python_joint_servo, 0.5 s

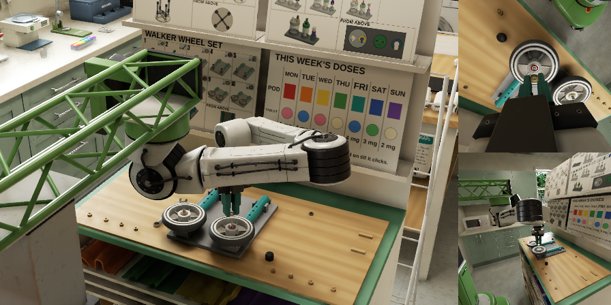R joints 80 101 -98 140 -89 77 9, 570 -66 136, 0 -1 -100, -76 65 0, 16. Torso joints 429. Base. Camera -693 -661 1059, 80 38 -47, 43 -90 1
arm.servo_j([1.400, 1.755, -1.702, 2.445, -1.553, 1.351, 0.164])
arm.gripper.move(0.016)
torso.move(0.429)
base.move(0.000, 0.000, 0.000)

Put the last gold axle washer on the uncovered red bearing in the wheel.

arm.servo_j([1.398, 1.730, -1.751, 2.446, -1.607, 1.340, 0.171])
arm.gripper.move(0.000)
